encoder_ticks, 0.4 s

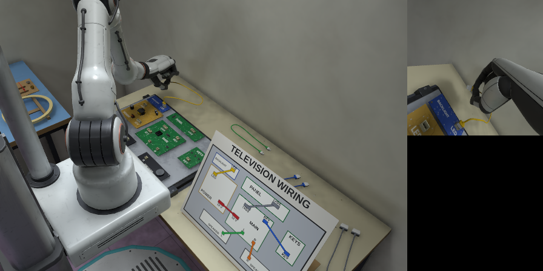R joints -54 40 113 70 -51 -28, 563 442 104, 46 -7 -89, 82 42 39, 0, tips 24 62 155, 26 78 157, 9 64 89, -14 61 79, -31 59 72. Torso joints 585. Base. Camera -142 -636 967, 47 57 -67, 77 -64 0
1437,2507,3335,2844,1464,1730,0,24,62,155,26,78,157,9,64,89,-14,61,79,-31,59,72,585,0,0,2048

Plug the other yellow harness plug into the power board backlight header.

1470,2552,3236,3075,1519,1789,0,28,82,141,31,58,144,9,64,89,-15,61,79,-30,59,73,585,0,0,2048
